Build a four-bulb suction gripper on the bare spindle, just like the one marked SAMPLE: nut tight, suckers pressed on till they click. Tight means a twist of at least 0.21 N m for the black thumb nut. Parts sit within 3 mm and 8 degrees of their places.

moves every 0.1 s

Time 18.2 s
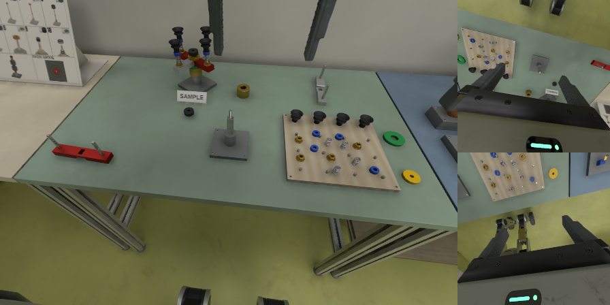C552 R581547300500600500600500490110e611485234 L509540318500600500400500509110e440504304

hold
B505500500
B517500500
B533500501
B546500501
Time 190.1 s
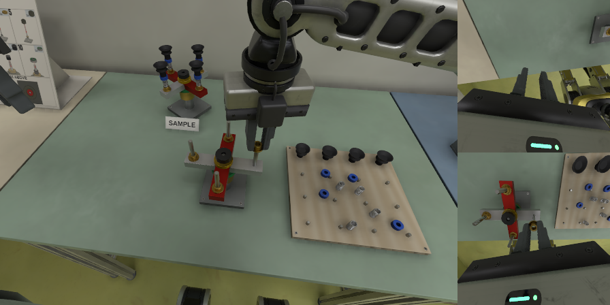C551 R514571310500600500600500508015e584526295 L423551314500600500587500451025e376524267

R500509500
R500510500
R500510500
R500510500
R500511500
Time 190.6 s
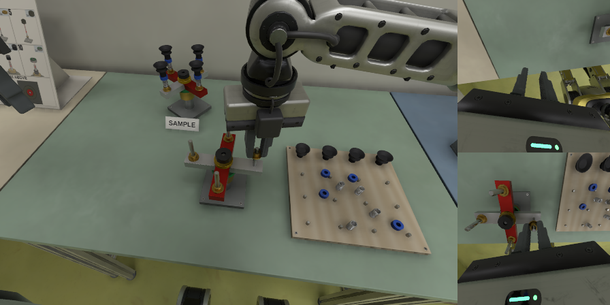C551 R514576310500600500600500508015e584528295 L423551314500600500587500451025e376524267

R500511500
R500510500
R500510500
R500510500
R500510500
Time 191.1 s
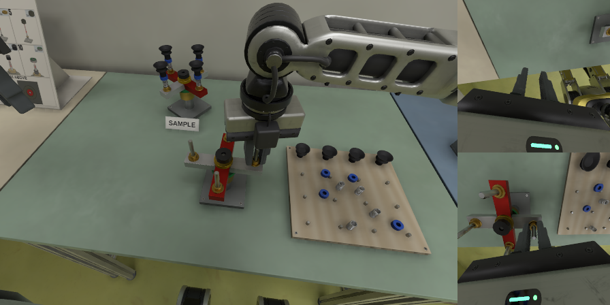C551 R514581310500600500600500508015e584531295 L423551314500600500587500451025e376524267

R500507500
R500505500
hold
hold
hold
R500500500500500500514
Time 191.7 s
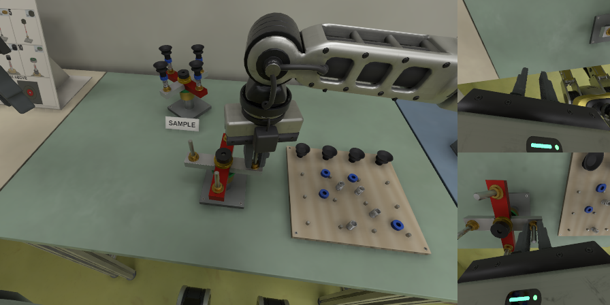C551 R514584310500600500600500508015e584533295 L423551314500600500587500451025e376524267

R500500500500500500510
hold
hold
R500492500
R500478500
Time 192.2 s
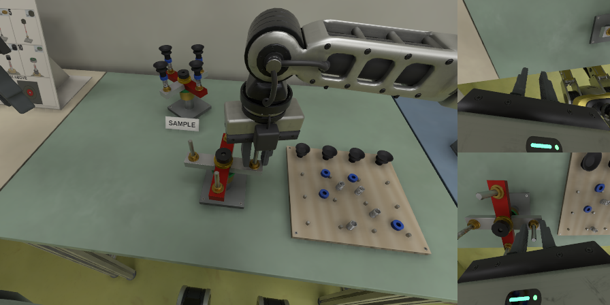C551 R514583310500600500600500508025e584532295 L423551314500600500587500451025e376524267

R505466500
R514461500e511477495
R527473500
R541495500
R549514500
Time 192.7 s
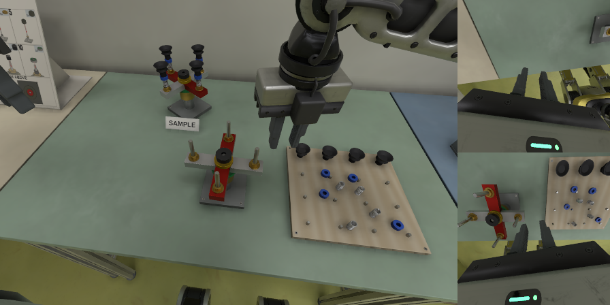C551 R528570310500600500600500508025e594525290 L423551314500600500587500451025e376524267

R550522499
R548526499
R546528500
R545531500
R543533500
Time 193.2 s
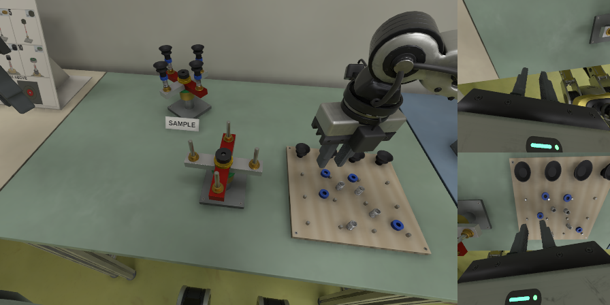C551 R553585309500600500600500508025e613533274 L423551314500600500587500451025e376524267

R539533500
R532532500
R522525500
R510514500
R503506500
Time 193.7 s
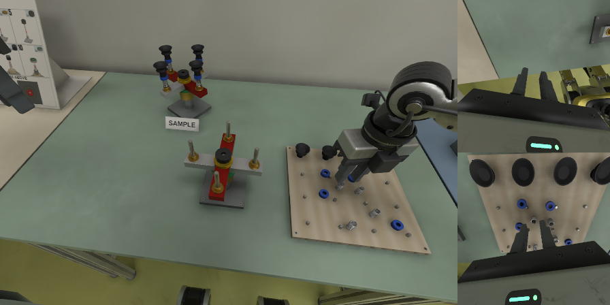C551 R565597309500600500600500508025e620538263 L423551314500600500587500451025e376524267

hold
hold
hold
R499514500
R499527500e497508502
R500523500e498504502
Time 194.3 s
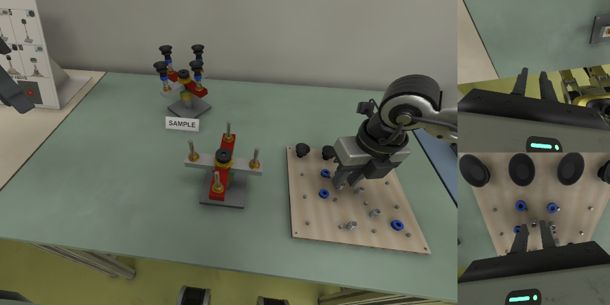C551 R564603309500600500600500508025e620540263 L423551314500600500587500451025e376524267

R500510500e499502501
hold
hold
R500500500
R500500500500500500475
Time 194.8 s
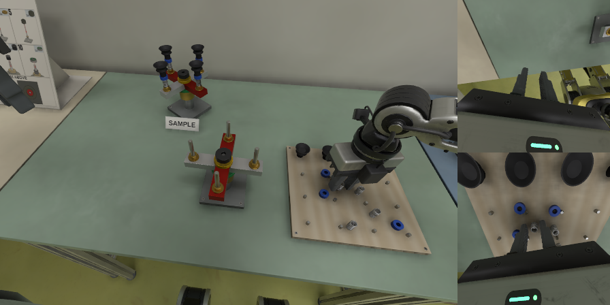C551 R564606309500600500600500508025e619540264 L423551314500600500587500451025e376524267

hold
hold
hold
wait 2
R497486500
R492472501
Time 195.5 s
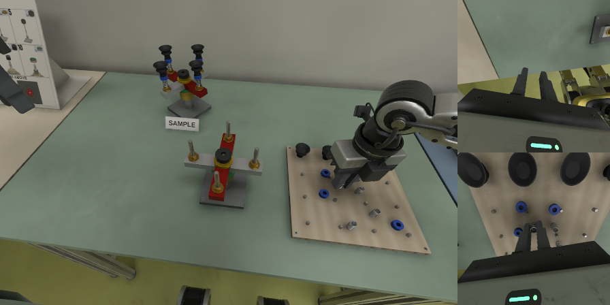C551 R563602309500600500600500508012e619539264 L423551314500600500587500451025e376524267

R480463502
R468462502
R461463502
R459465502
R457466502
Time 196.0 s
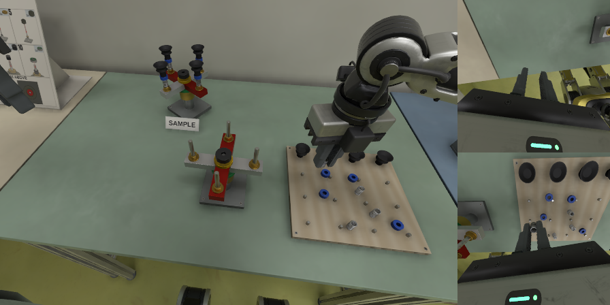C551 R548584310500600500600500508012e611534276 L423551314500600500587500451025e376524267

R456469503
R454472503
R452474503e461482528 Le500500500
R451477503
R450480503
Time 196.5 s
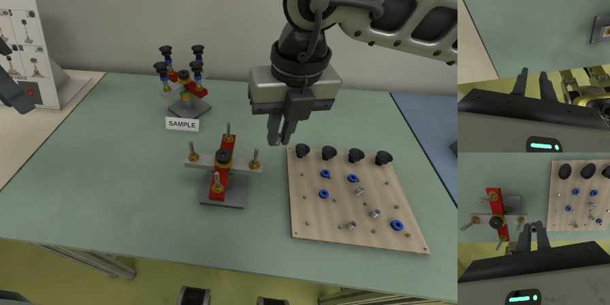C551 R523570312500600500600500508012e591525292 L423551314500600500587500451025e376524267

R449484503
R448488503
R446494503
R447500503
R451506503
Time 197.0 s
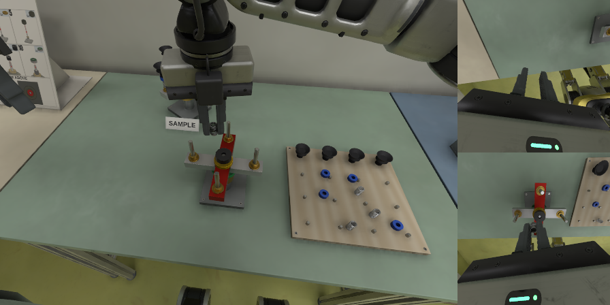C551 R495565314501600499600499508012e565521300 L423551314500600500587500451025e376524267

R458510503
R475510502
R491508501
R500505500
hold
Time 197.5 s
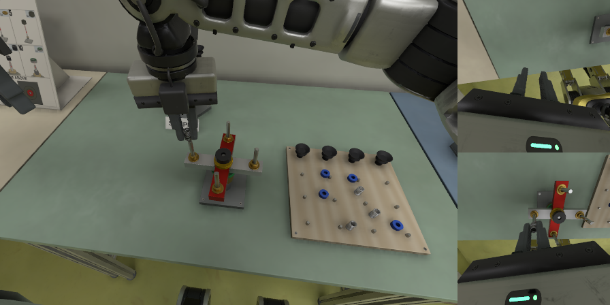C551 R483569314500600500600500508012e553523300 L423551314500600500587500451025e376524267

hold
hold
R501501500
R501503500
R501506500
R500508500
